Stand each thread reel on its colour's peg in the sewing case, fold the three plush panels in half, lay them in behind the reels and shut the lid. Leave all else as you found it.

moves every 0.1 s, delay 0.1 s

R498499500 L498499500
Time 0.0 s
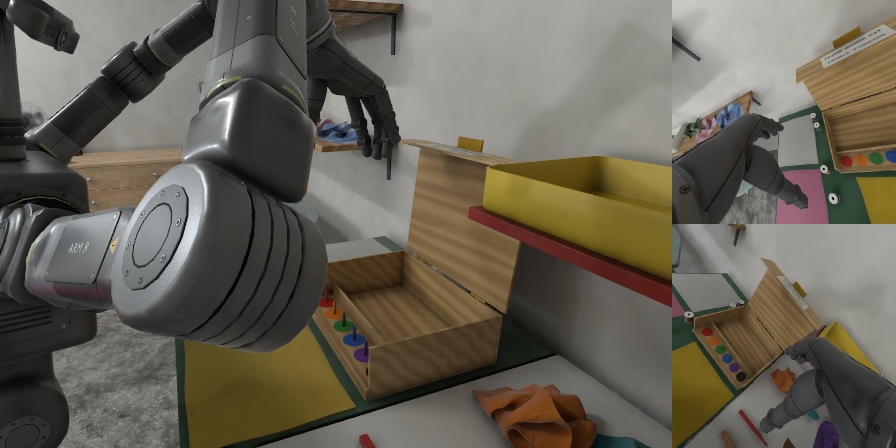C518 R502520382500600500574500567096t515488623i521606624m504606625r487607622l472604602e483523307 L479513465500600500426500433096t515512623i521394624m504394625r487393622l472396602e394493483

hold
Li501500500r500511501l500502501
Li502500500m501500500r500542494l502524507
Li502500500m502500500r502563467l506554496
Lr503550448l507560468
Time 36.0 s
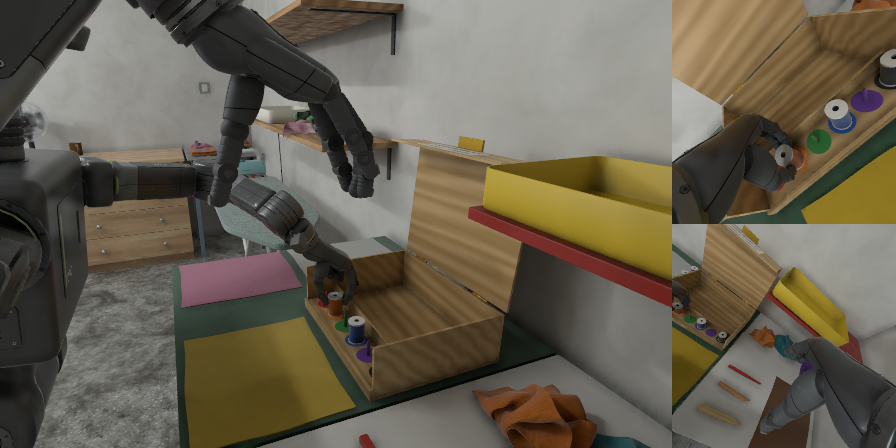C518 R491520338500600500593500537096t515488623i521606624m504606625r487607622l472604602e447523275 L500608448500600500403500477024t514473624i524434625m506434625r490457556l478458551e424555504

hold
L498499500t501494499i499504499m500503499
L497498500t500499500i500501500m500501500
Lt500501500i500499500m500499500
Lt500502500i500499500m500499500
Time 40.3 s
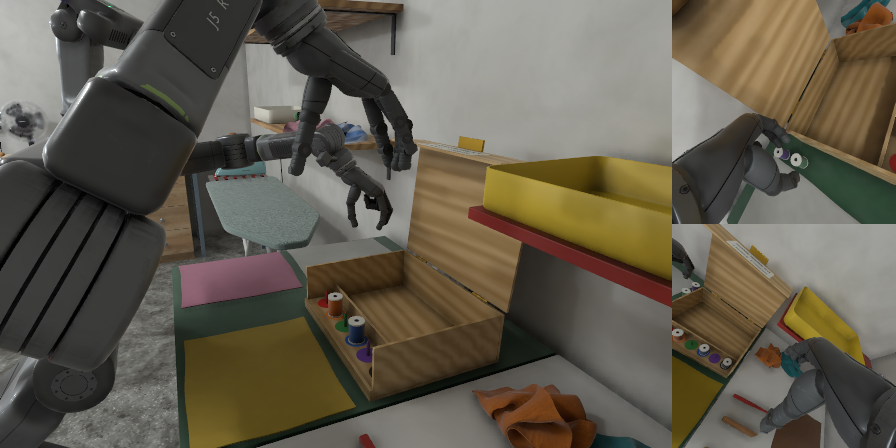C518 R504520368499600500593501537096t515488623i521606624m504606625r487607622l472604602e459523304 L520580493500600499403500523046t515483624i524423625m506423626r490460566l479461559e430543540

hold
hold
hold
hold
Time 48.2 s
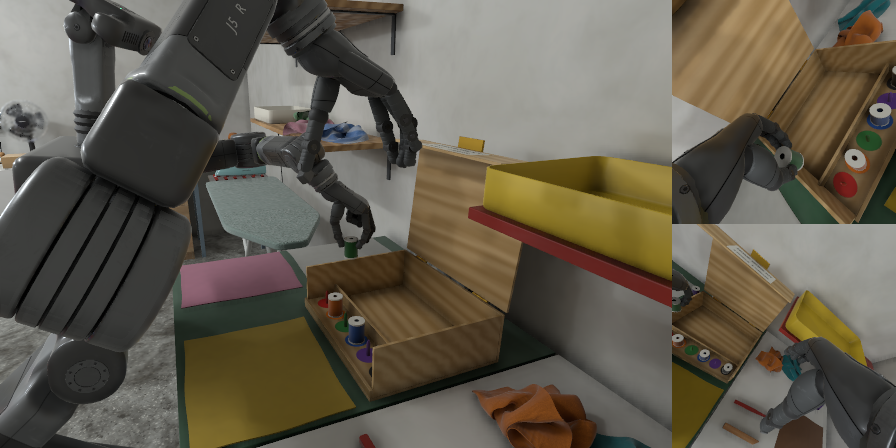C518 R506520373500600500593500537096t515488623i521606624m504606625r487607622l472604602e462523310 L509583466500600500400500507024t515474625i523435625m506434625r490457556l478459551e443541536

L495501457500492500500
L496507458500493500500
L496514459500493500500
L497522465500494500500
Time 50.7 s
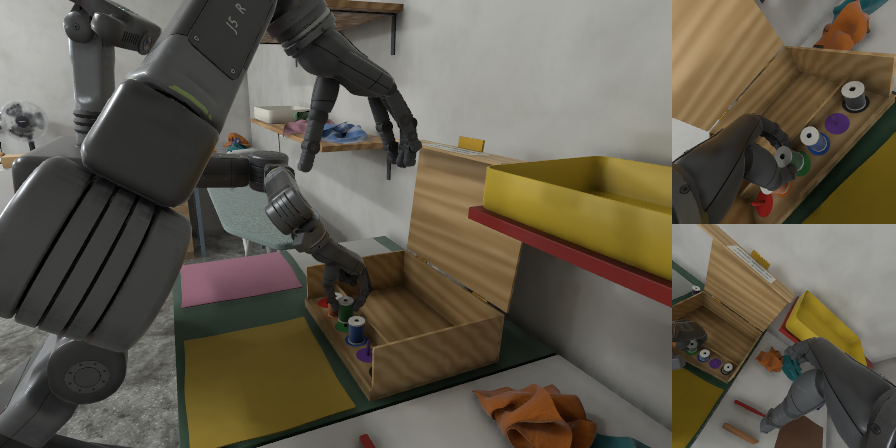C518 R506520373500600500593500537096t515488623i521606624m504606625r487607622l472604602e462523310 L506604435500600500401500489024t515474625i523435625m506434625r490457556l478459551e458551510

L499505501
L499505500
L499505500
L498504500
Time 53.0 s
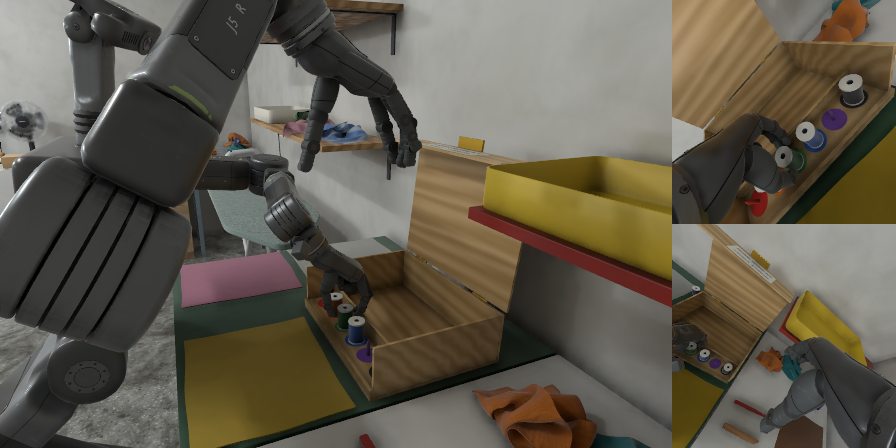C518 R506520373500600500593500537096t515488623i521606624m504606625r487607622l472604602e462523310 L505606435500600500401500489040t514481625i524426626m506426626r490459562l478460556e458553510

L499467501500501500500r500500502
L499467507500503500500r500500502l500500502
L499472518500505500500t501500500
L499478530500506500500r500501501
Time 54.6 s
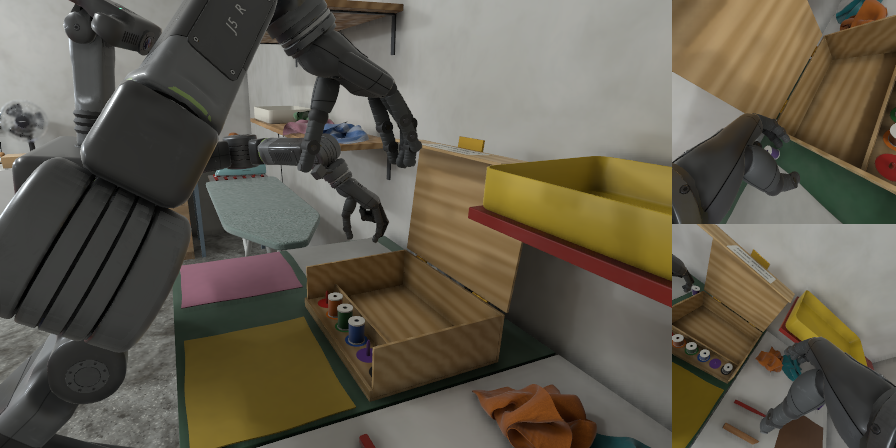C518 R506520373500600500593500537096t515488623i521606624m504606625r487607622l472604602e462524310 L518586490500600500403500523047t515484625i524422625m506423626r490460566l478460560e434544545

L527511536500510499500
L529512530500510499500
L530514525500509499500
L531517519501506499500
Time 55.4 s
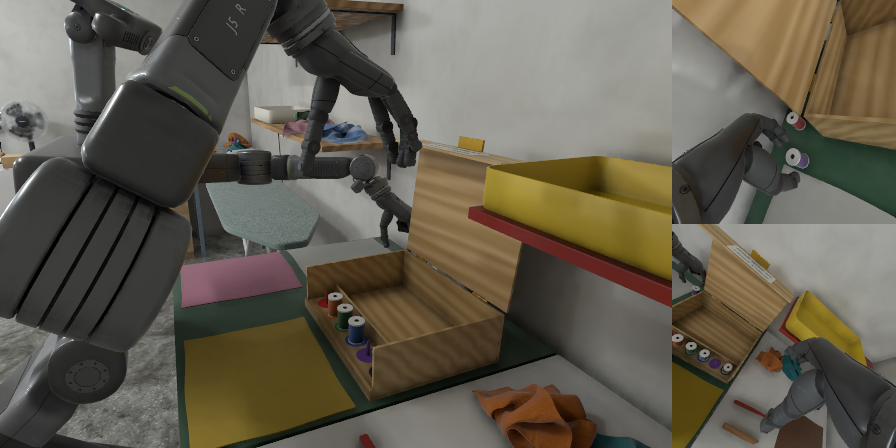C518 R506520373500600500593500537096t515488623i521606624m504606625r487607622l472604602e462524310 L543602507500600500408500539047t515484625i524422625m506423626r490460566l478460560e444553534

L503528500
L500516501
L499507501
L499501500500500500500
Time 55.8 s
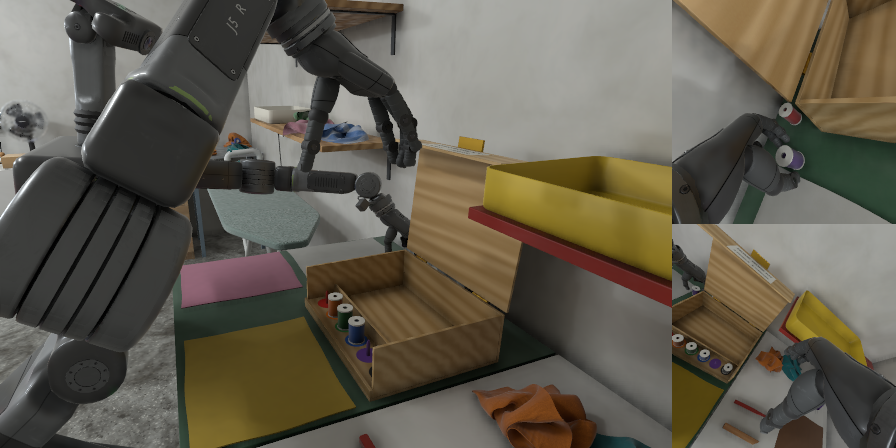C518 R506520373500600500593500537096t515488623i521606624m504606625r487607622l472604602e462523310 L545612508500600500408500539047t515484625i524422625m506423626r490460566l478460560e447558529

hold
L499499500
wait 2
Lt500497500i500503500m500503500
Lt500495500i500505500m500506500
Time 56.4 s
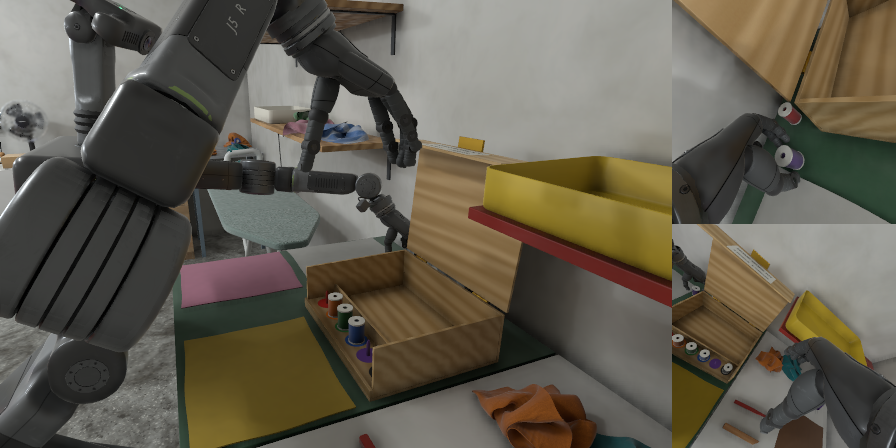C518 R506520373500600500593500537096t515488623i521606624m504606625r487607622l472604602e462523310 L545612507500600500408500539047t515484625i524422625m506423626r490460566l478460560e447559529

Lt500495500i500505500
Lt500495500i500505500m500506500
Lt500495500i500505500m500506500
Lt500495500i500505500m500506500
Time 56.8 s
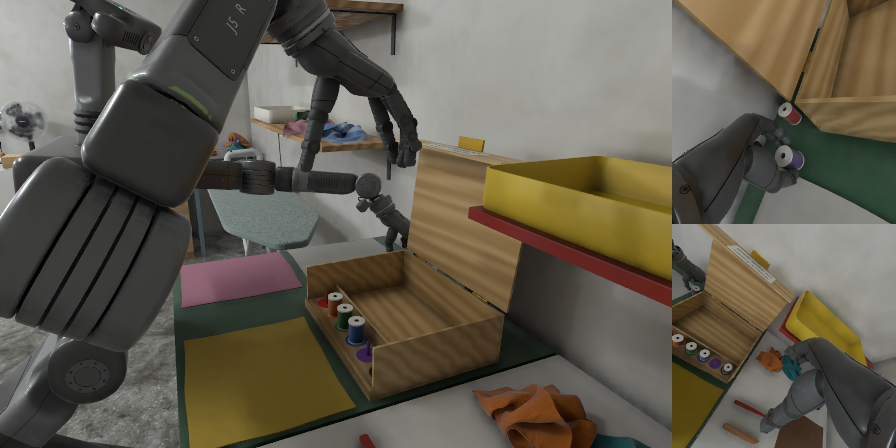C518 R506520373500600500593500537096t515488623i521606624m504606625r487607622l472604602e462523310 L545612507500600500408500539034t515478625i524429625m506430626r490460566l478460560e447559529

Lt500495500i500505500m500506500
Lt499500500i500505500m500501500
Li500505500
Li500505500
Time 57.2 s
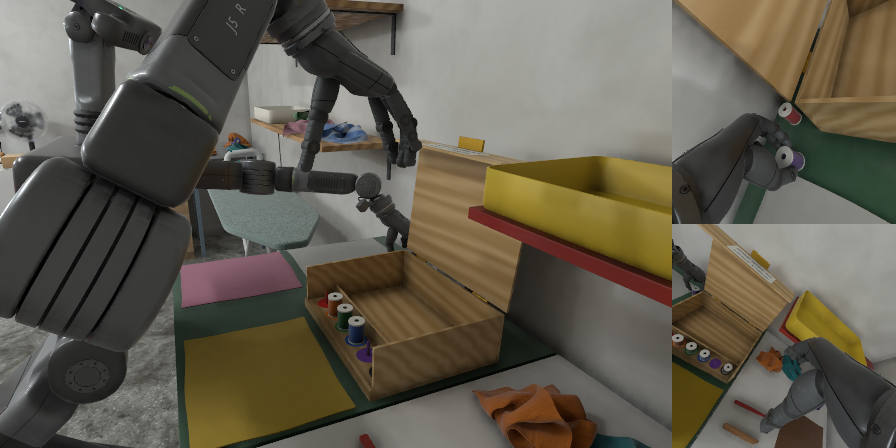C518 R506520373500600500593500537096t515488623i521606624m504606625r487607622l472604602e462523310 L545612507500600500408500539027t515476625i524434625m506434626r490460566l478460560e447559529

Lt500495499i500501500m500503499
Lt501489498i499502499m500505498r500500499l501500499
Lt502486497i499503498m500506498r500500497l501500497
Lt501490498m500505498
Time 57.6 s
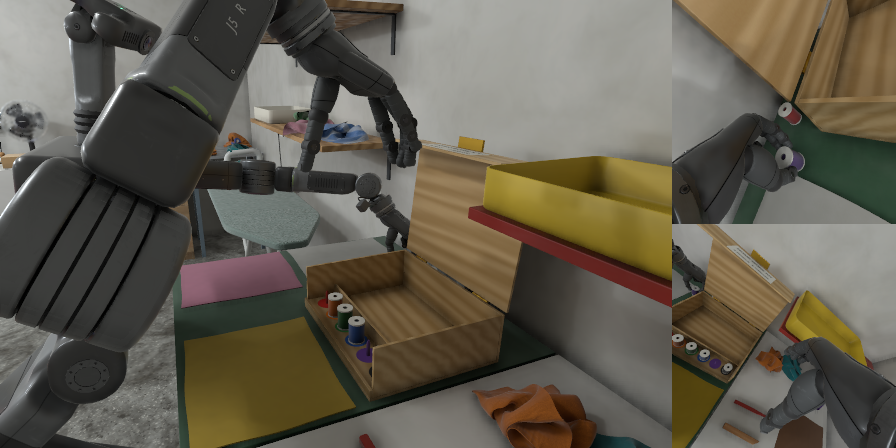C518 R506520373500600500593500537096t515488623i521606624m504606625r487607622l472604602e462523310 L545612507500600500408500539025t515475625i524436626m506434626r490460565l479460559e447559529

Lr500500497l501500497
Lr500500497l500500498
Ll500500498
Lr500500497l500500498
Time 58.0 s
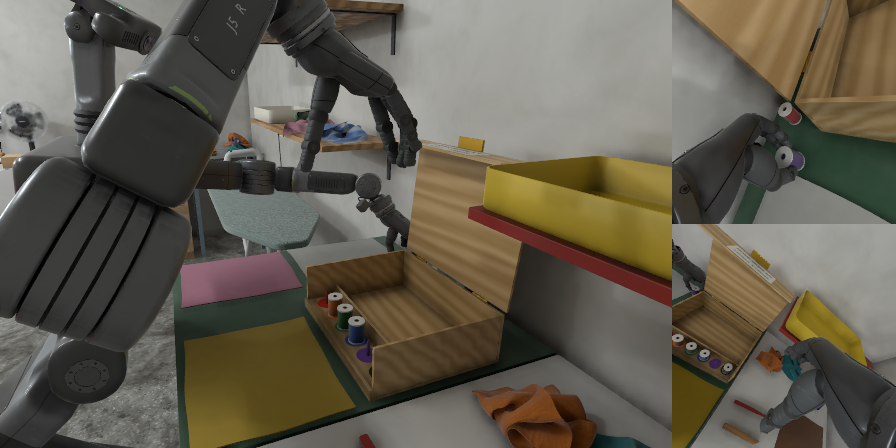C518 R506520373500600500593500537096t515488623i521606624m504606625r487607622l472604602e462523310 L545612507500600500408500539025t515475625i524436625m507435625r490460561l479460555e447559529

hold
Lr500499497l500499498
hold
hold
Lr499499499l500499499
hold
hold
Lr500498499
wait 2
L497487501
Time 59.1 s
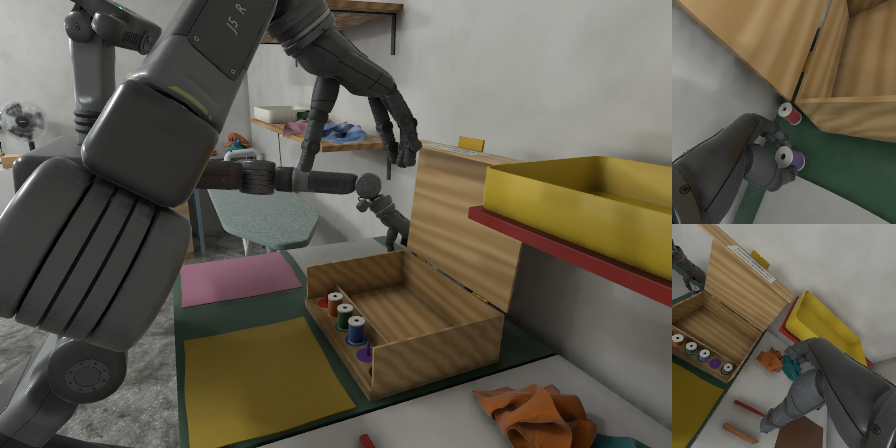C518 R506520373500600500593500537096t515488623i521606624m504606625r487607622l472604602e462523310 L545612507500600500408500539025t515475625i524436625m507435625r490457556l478458552e447559529

L494475501
L490464500
L485461496500499500500e489479516
L479460491500497500500
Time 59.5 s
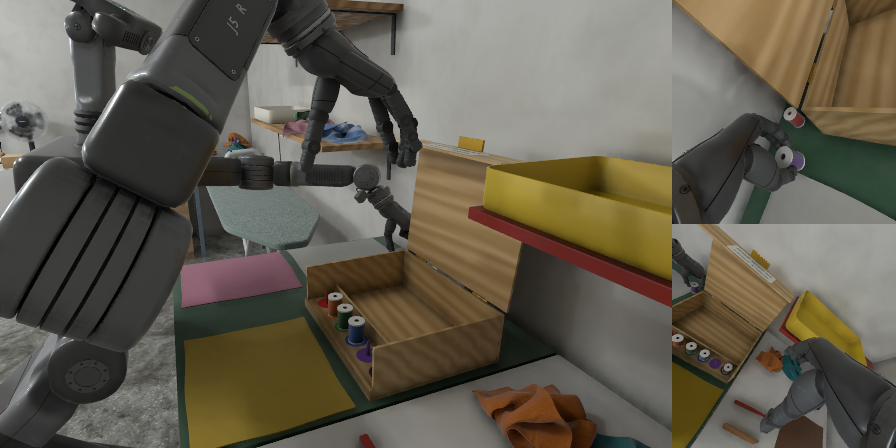C518 R506520373500600500593500537096t515488623i521606624m504606625r487607622l472604602e462523310 L544606508500600500408500539025t515475625i524436625m507435625r490457556l478458552e445555532

L472461486499495500500t501490498m499506498l500500499
L466466482499495500500t501488497i499505499
L464470479499494500500t501487497m500507498
L465478477500494500500
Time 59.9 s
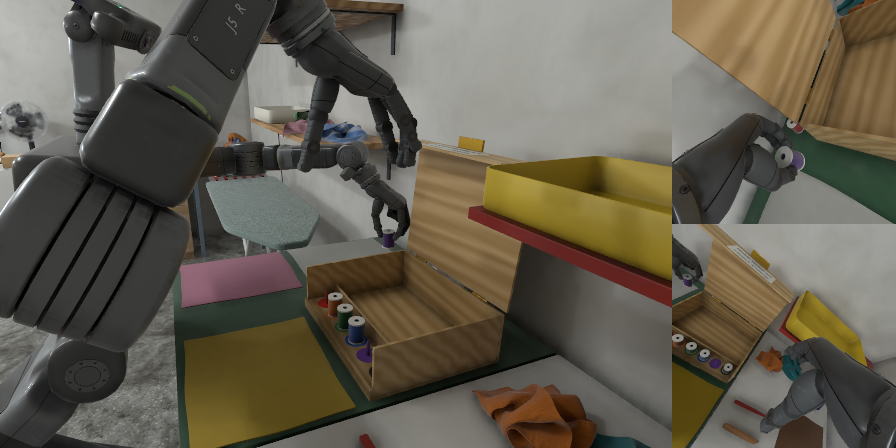C518 R506520373500600500593500537096t515488623i521606624m504606625r487607622l472604602e462523310 L535591504500600500406500535025t515475625i524436625m506435625r490457556l478458551e438547541

L469485476500494501500e488487510
L475492472500494501500
L480496468500494501500
L485497460499494500500
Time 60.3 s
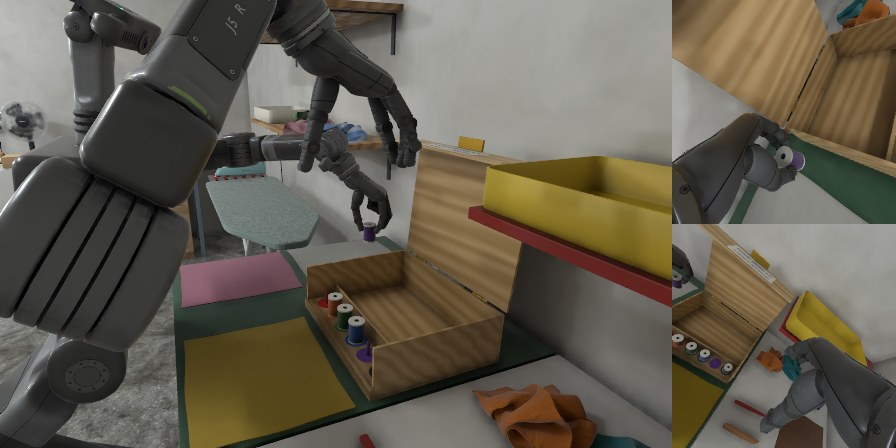C518 R506520373500600500593500537096t515488623i521606624m504606625r487607622l472604602e462524310 L521583493500600500403500526024t515474624i524436625m507435626r490457556l478459551e433542546

L489497455499494500500
L492498451500494500500
L494498449500494501500e527492474
L496498447500493500500t501490498m499506498e529491469
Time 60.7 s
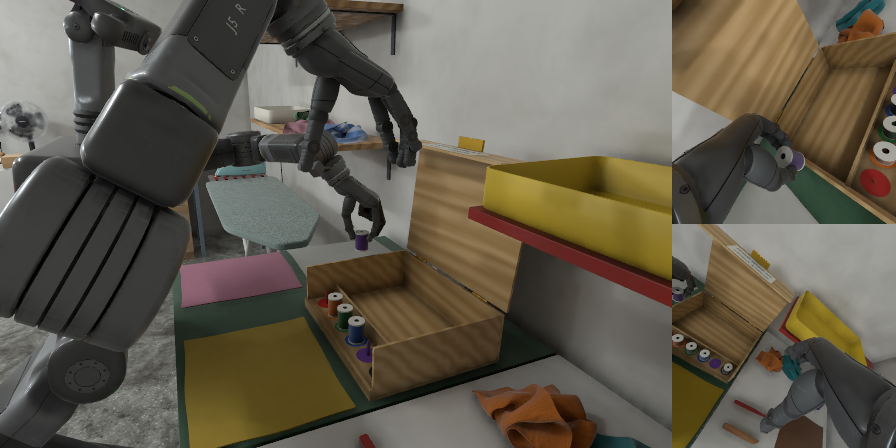C518 R506520373500600500593500537096t515488623i521606624m504606625r487607622l472604602e462523310 L516583476500600500402500517024t515474624i524436625m507435626r490457556l478459551e439541540

L498497448500493500500t501491498i500504499e528492467
L498499449500494500500t501492498
L499499452500495500500t501491498
L500500452500496500500t500491498i499504499m500505498
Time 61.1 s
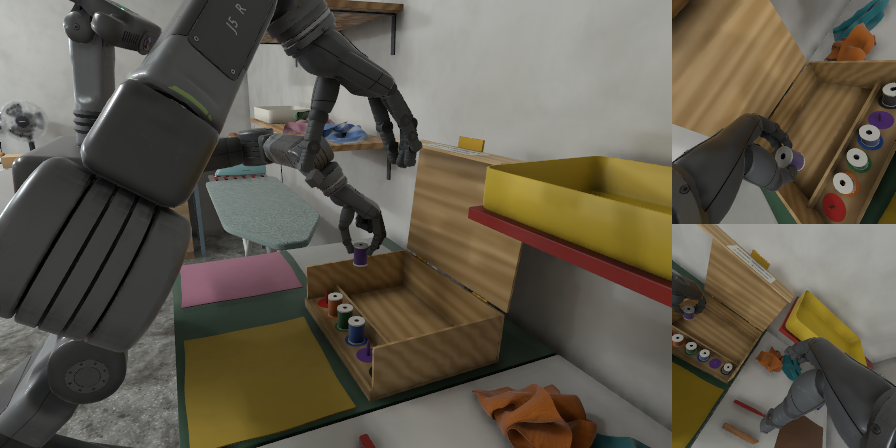C518 R506520373500600500593500537096t515488623i521606624m504606625r487607622l472604602e462523310 L514582455500600500400500508025t515475624i524436625m506435626r490457556l478459551e450538527

L502502451500496500500
L503505450500496499500e521499453
L503508451500497499500e518500453
L503510454500497500500e515503453
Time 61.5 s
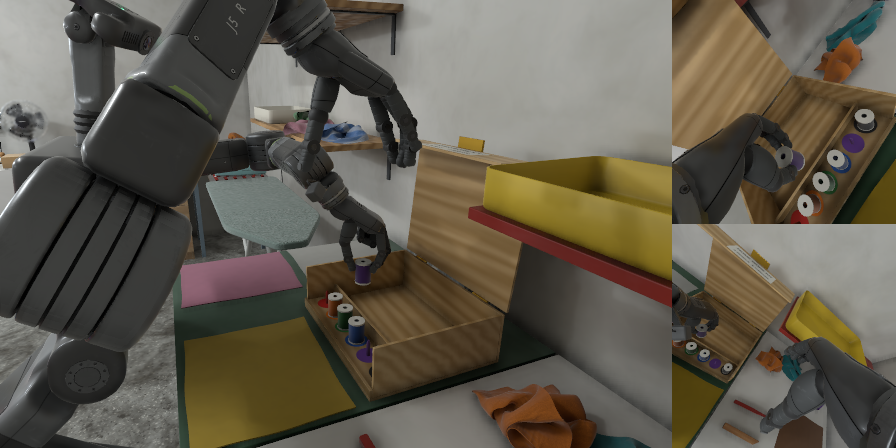C518 R506520373500600500593500537096t515488623i521606624m504606625r487607622l472604602e462523310 L514584435500600500400500502025t515475624i524436625m506435626r490457556l478459551e458538510

L503513458500497500500e511507457
L502517464e508509462
L501522472499498499500
L500523482
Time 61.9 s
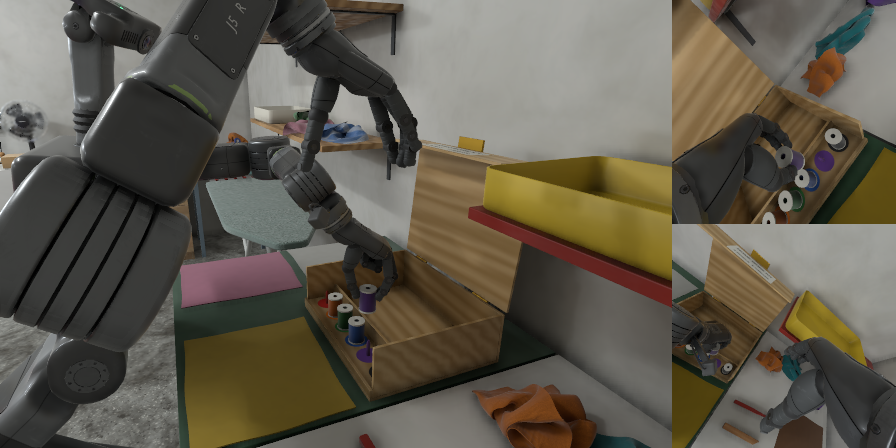C518 R506520373500600500593500537096t515488623i521606624m504606625r487607622l472604602e462523310 L515589417500600501400500499025t515475624i524436625m506435626r490457556l478459551e462540492

L499520489
L499512496
hold
hold
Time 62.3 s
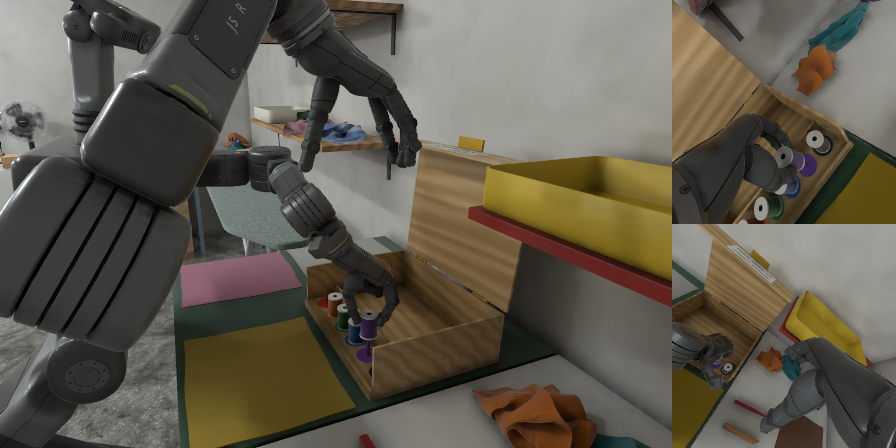C518 R506520373500600500593500537096t515488623i521606624m504606625r487607622l472604602e462523310 L515598412500600500400500497025t515475624i524436625m506435626r490457556l478459551e463545487

hold
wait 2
L499501501
L499503501
L499505501
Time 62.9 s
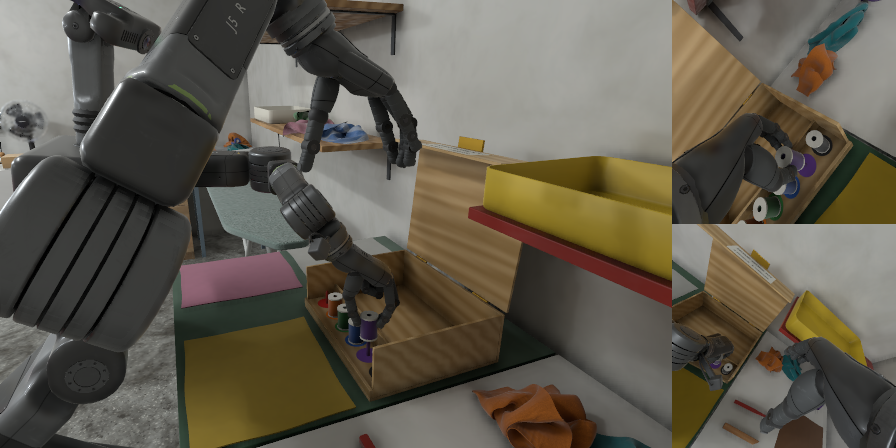C518 R506520373500600500593500537096t515488623i521606624m504606625r487607622l472604602e462523310 L515598412500600500400500497025t515475624i524436625m506435626r490457556l478459551e463545487

L499504501
L499505500e500509497
L499505500e500512497
L499505500e500512497
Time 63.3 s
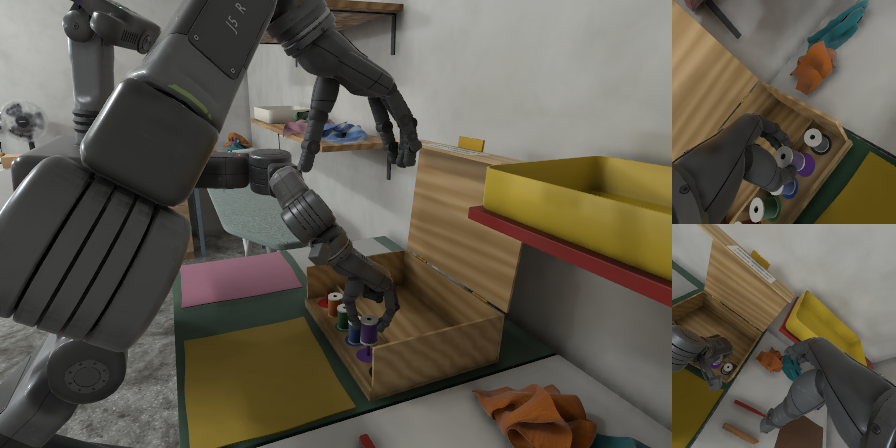C518 R506520373500600500593500537096t515488623i521606624m504606625r487607622l472604602e462523310 L516600412500600500400500497025t515475624i524436625m506435626r490457556l478459551e463547487

L499504501e500508498
L499505501
L499505501
L499505501
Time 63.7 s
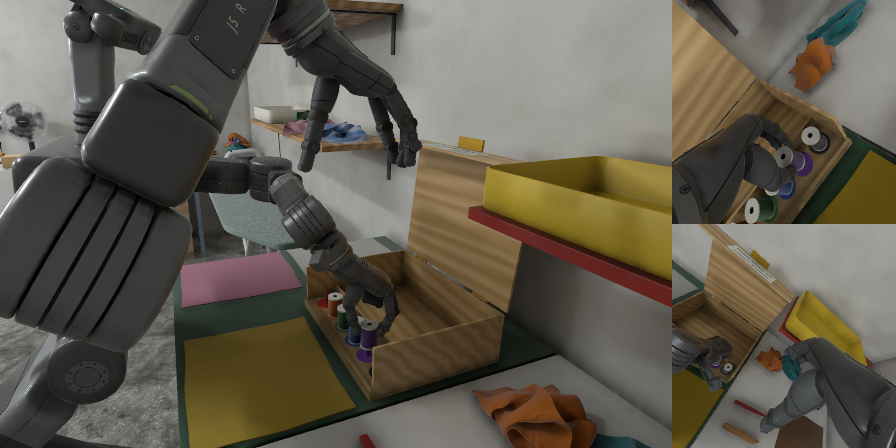C518 R506520373500600500593500537096t515488623i521606624m504606625r487607622l472604602e462523310 L516603412500600500400500497025t515475624i524436625m506435626r490457556l478459551e463551487

L499505500
L498505500
L498505500
L499505501
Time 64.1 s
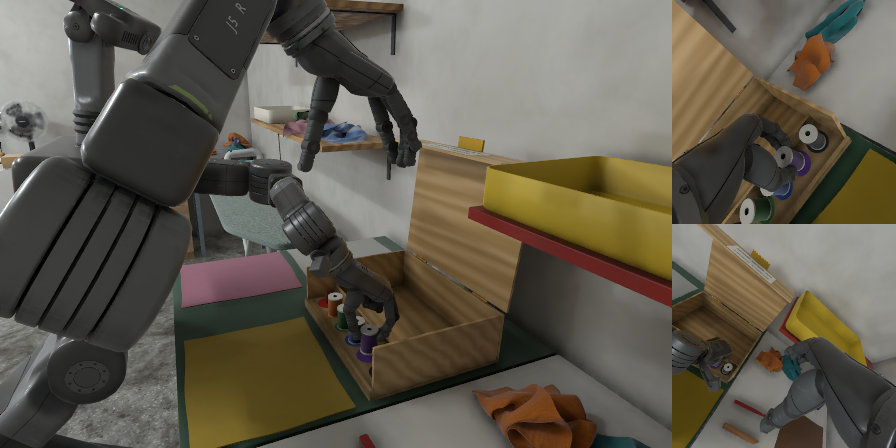C518 R506520373500600500593500537096t515488623i521606624m504606625r487607622l472604602e462523310 L516605412500600500400500497025t515475624i524436625m506435626r490457556l478459551e463552487

L499505501t499492498m501505498e499510497
L499504501e499513496
L499503501e499511497
L499500501500500500500e500504497
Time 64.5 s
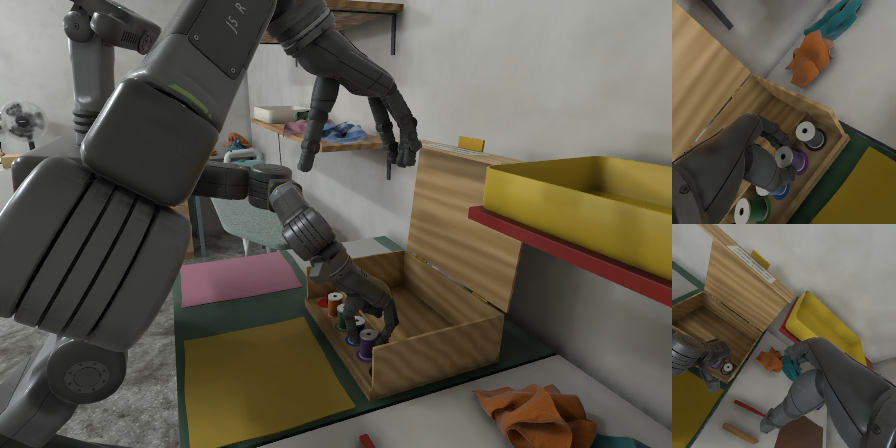C518 R506520373500600500593500537096t515488623i521606624m504606625r487607622l472604602e462523310 L515608412500600500400500497025t514475624i524436625m506435626r490457556l478459551e462556487

Lt501490498e500502497
hold
L499500500
Lt501492499
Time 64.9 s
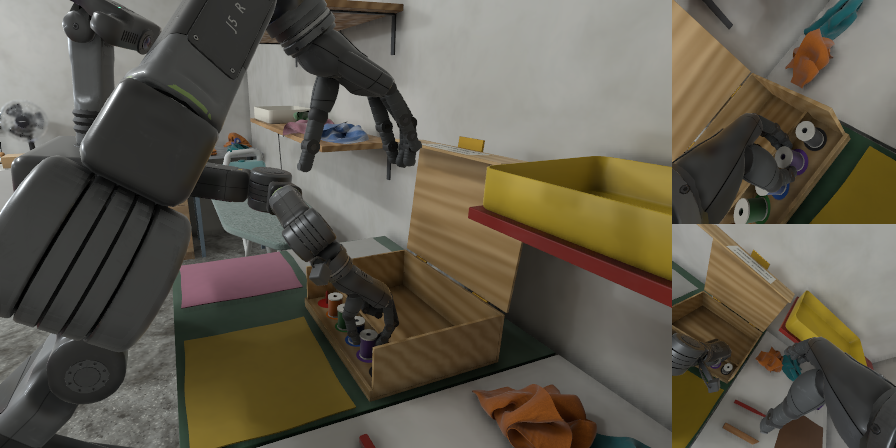C518 R506520373500600500593500537096t515488623i521606624m504606625r487607622l472604602e462523310 L515608412500600500400500497025t514475624i524436625m507435625r490457556l478459551e462557487

L498499500t500496500i500501500m500502500
L497498500t500501500i500499500m500499500
Lm500499500
Lt500502500i500498500m500498500
Lt500502500i500498500m500498500
Lt500503500i500497500m500497500
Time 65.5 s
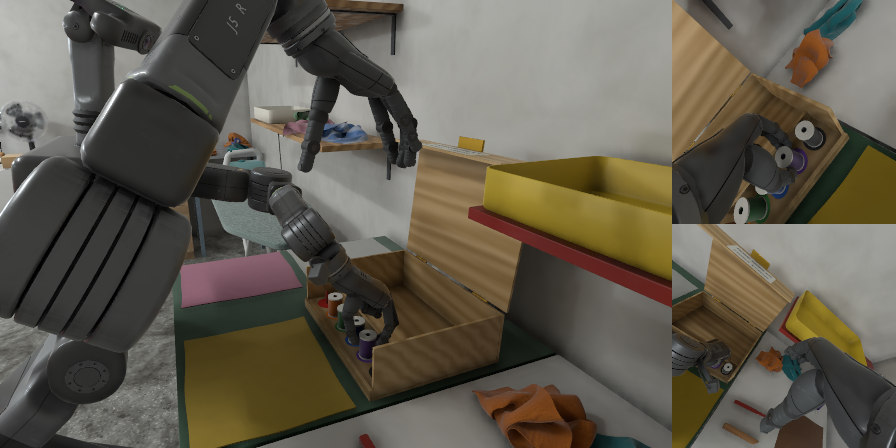C518 R506520373500600500593500537096t515488623i521606624m504606625r487607622l472604602e462523310 L515608412500600500400500497029t514477625i524434625m507433626r490457556l478459551e462557487

Lt500501500i500497500m500497500
Lt501500500i500496500m500497500r500500503l500501501
Lr500502506l501502505
Lr500502505
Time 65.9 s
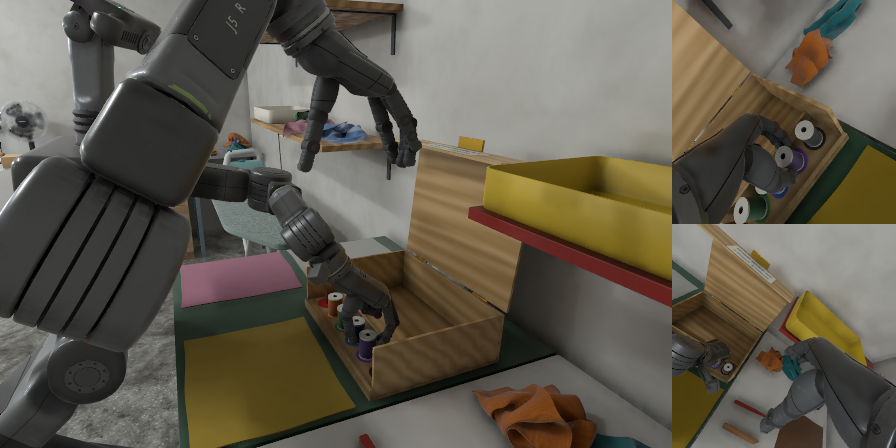C518 R506520373500600500593500537096t515488623i521606624m504606625r487607622l472604602e462523310 L515608412500600500400500497034t514479625i524430625m507430625r490457558l478459552e462557487

Lm500497500
L499495501t500503500i500497500m499494500r500500502l500500502
L499485501t500506500i500493500m499489500r500500502
L500474501r500501503l500500502
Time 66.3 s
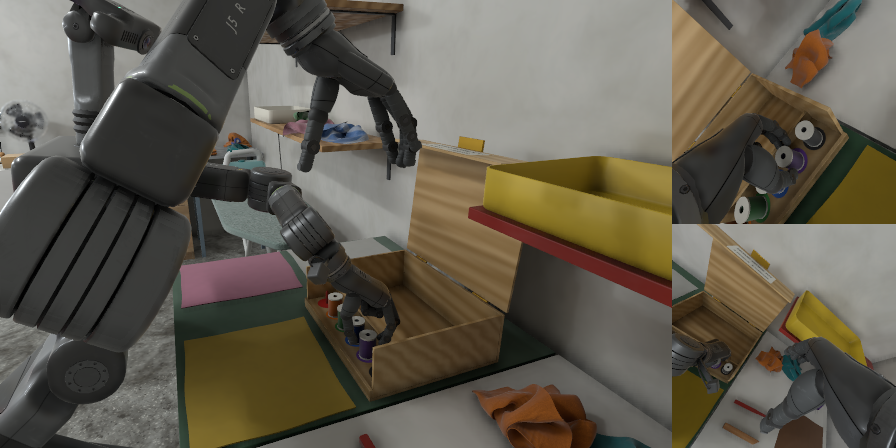C518 R506520373500600500593500537096t515488623i521606624m504606625r487607622l472604602e462523310 L515607412500600500400500497038t515480625i524427625m506426625r490459563l478461556e462557487

L499467501m500497500
L498466504500501500500l501500502
L497471511r500500501e501482510
L496478520500502500500m500501500e499478519
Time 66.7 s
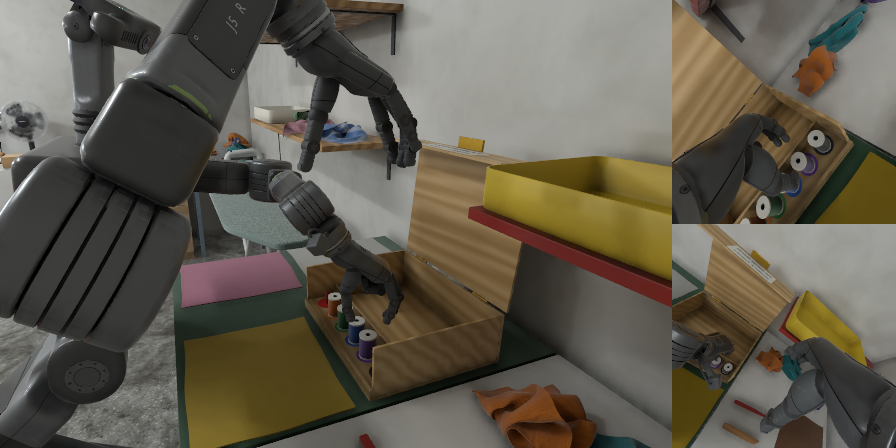C518 R506520373500600500593500537096t515488623i521606624m504606625r487607622l472604602e462523310 L515596412500600500400500498048t514484624i524422625m506421625r490460565l478461558e463552487

L494483531500502500500l500500501e496478530
L493485540500502500500e492484538
L492487548500502500500e489492542
L492488553500502500500e484496547
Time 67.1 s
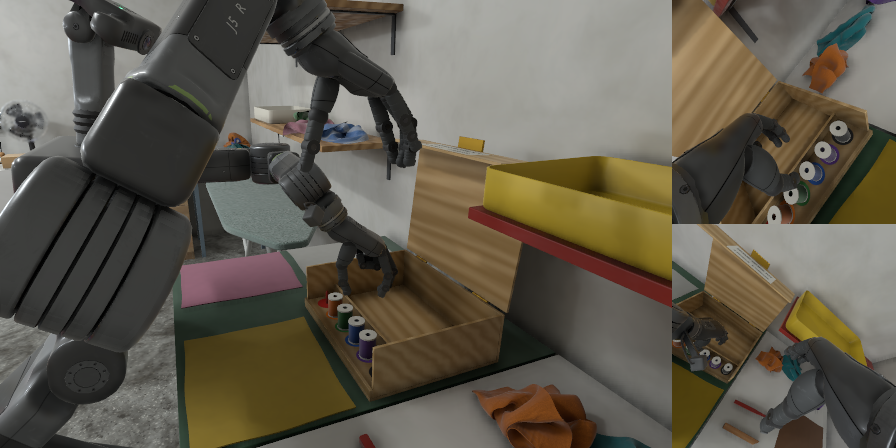C518 R506520373500600500593500537096t515488623i521606624m504606625r487607622l472604602e462523310 L514589424500600500400500500048t515484624i524422625m506421625r490460566l479461559e461544499

L492490556500502501500e480497549
L493491558500502501500
L494492558500502500500e474505545
L496494557500502500500e473507541
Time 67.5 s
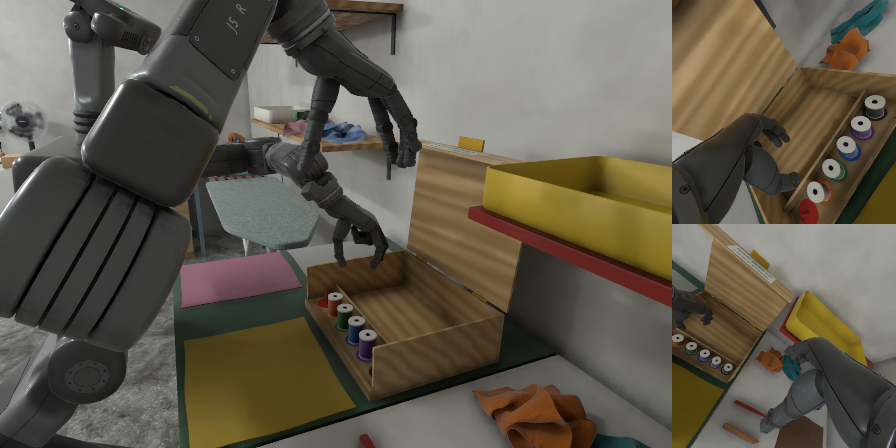C518 R506520373500600500593500537096t515488623i521606624m504606625r487607622l472604602e462523310 L512585446500600500400500503048t514484624i524422625m506421625r490460566l478461560e454543520

L498496553
L501497549500502500500
L504498546498503499500
L507500547496503498500
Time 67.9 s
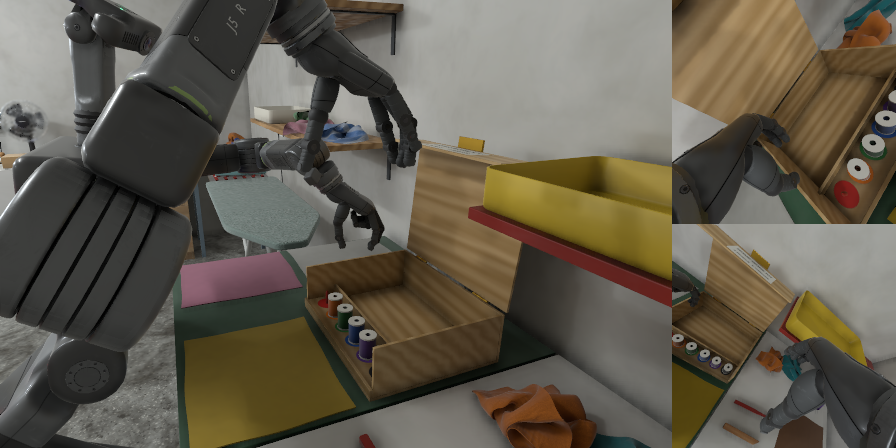C518 R506520373500600500593500537096t515488623i521606624m504606625r487607622l472604602e462523310 L512583467500600500400500506048t515484624i524422625m506421625r490460566l478461560e444545535

L510502549494502497500
L513503550494502497500
L517505549494503497500e479508515
L520506547494503496500e485507510
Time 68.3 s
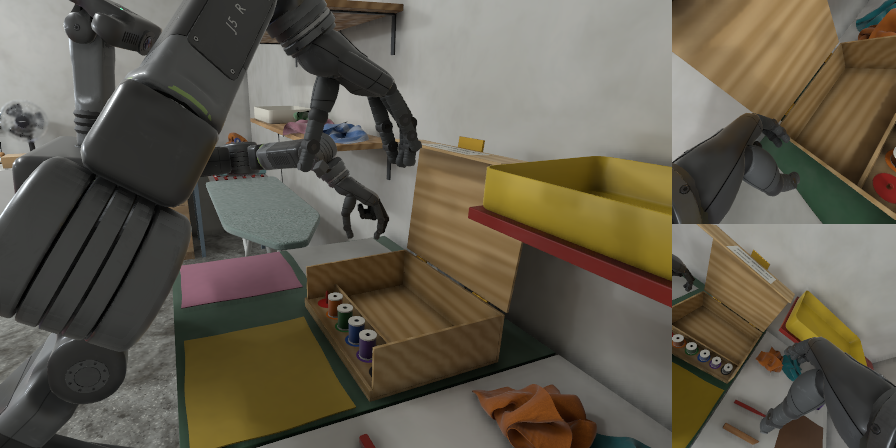C518 R506520373500600500593500537096t515488623i521606624m504606625r487607622l472604602e462523310 L518585488503600492401504510048t515484624i524422625m506421625r490460566l478461560e434549545

L523506542494503496500
L526507536494502497500
L529507526494502497500
L533510516495501497500
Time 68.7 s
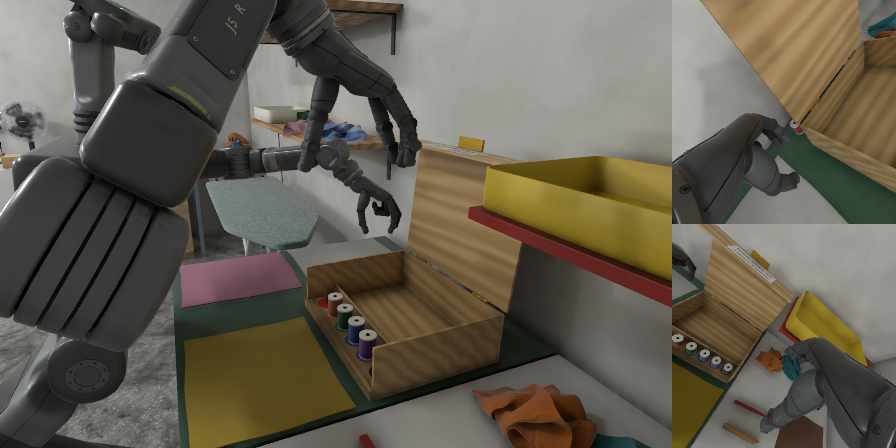C518 R506520373500600500593500537096t515488623i521606624m504606625r487607622l472604602e462524310 L528587502506599484401508513048t515484624i524422625m506421625r490460566l478461560e430552547

L539512507496500497500
L543515499497500498500
L543518492497500498500
L539520486497500498500
